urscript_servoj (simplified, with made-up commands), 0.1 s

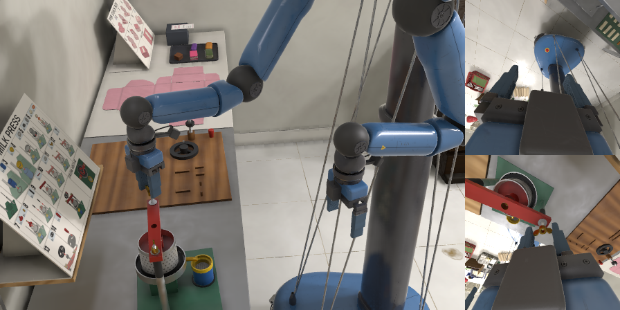R joints -15 34 69 0 -103 -8, 613 -77 268, 0 0 -100, 38 -93 0, 38. L joints 0 -35 141 0 -106 0, 220 215 245, 0 0 -100, 0 -100 0, 94. Torso joints 830. Base. Camera 801 1038 1115, -29 -77 -57, -92 38 -5
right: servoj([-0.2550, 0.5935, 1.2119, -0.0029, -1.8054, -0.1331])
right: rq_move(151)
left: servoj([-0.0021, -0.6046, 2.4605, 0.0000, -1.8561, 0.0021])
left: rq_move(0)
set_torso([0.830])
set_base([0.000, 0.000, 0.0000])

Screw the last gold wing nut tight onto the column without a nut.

right: servoj([-0.2556, 0.5910, 1.1921, -0.0030, -1.7835, -0.1324])
right: rq_move(178)
left: servoj([-0.0011, -0.6042, 2.4600, 0.0001, -1.8561, 0.0011])
set_base([0.000, 0.000, -0.0002])
